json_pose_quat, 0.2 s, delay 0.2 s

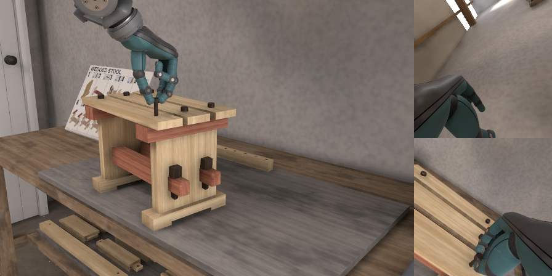R -110 -64 293, 2 -5 -100, 62 -78 5, 8, tips 15 34 124, 23 59 125, 6 54 125, -10 43 56. L 391 -264 987, 69 -72 0, 64 61 -47, 22, tips 16 -21 124, 15 -72 125, 7 -43 74, -10 -40 66. Base. Camera -875 -135 422, 96 -4 -27, -4 -100 0
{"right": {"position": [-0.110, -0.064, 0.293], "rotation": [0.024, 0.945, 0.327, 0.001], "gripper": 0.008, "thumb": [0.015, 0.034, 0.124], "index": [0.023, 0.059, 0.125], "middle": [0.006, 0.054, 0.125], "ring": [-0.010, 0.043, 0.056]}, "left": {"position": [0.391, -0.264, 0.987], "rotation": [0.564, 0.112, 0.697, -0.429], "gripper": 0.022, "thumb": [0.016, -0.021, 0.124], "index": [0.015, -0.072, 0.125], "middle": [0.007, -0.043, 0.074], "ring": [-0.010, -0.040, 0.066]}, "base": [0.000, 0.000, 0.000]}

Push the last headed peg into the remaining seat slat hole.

{"right": {"gripper": 0.026, "thumb": [0.015, 0.026, 0.125], "index": [0.024, 0.067, 0.125], "middle": [0.006, 0.067, 0.125], "ring": [-0.010, 0.041, 0.061]}}
